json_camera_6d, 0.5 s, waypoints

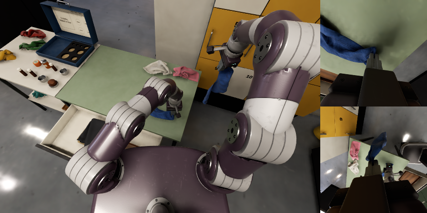R 292 -187 687, 5 26 96, 14 95 -27, 4. L 87 42 973, 1 49 87, 100 -2 0, 3. Base. Head 0 60. Camera 1024, 0 -50 -87
{"right": {"position": [0.292, -0.187, 0.687], "rotation": [0.988, -0.151, -0.010, 0.143, 0.953, -0.265], "gripper": 0.004}, "left": {"position": [0.087, 0.042, 0.973], "rotation": [-0.016, -0.869, 0.494, 1.000, -0.017, 0.002], "gripper": 0.003}, "base": [0.000, 0.000, 0.000], "head": [-0.002, 1.048]}

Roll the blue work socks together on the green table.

{"right": {"position": [0.291, -0.187, 0.687], "rotation": [0.988, -0.151, -0.011, 0.143, 0.954, -0.265], "gripper": 0.000}, "left": {"position": [0.101, 0.048, 0.984], "rotation": [-0.032, -0.868, 0.495, 0.999, -0.030, 0.011], "gripper": 0.003}, "base": [0.000, 0.000, 0.000], "head": [-0.002, 1.048]}
